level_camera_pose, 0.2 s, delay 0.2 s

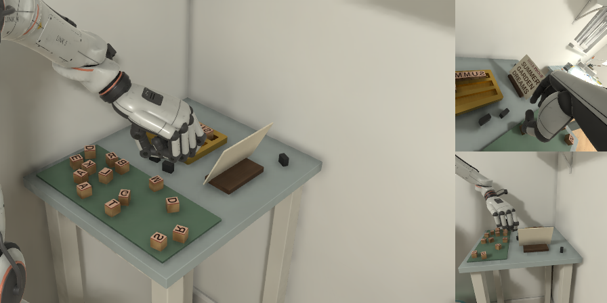R -74 698 1009, 12 99 8, 99 -11 -9, 8, tips 25 45 155, 25 88 157, 9 62 105, -14 57 94, -31 56 85. Camera 769, 3 55 83, 100 -6 0
R482675502512599508599489491008t500500500i500500500m500500500r500500500l500500500

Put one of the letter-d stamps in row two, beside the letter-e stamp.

R482676493511599499585490449008r499500500l501500500
